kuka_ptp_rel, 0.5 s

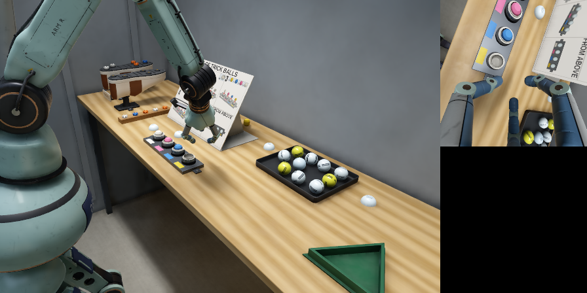R joints 1 24 123 63 32 -68, 432 113 124, 17 47 -87, 96 12 25, 44, tips 0 -30 147, 26 15 146, -26 15 146. Torso joints 286. Base. Camera 146 -823 585, 31 83 -46, 94 -35 0

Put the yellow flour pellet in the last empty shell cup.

PTP_REL {A1 -0.11, A2 -0.13, A3 0.22, A4 0.22, A5 -0.13, A6 -0.15}
GRIP(44.4)
SET_base({forward 80.6, left -10.8, turn_left 0.13})
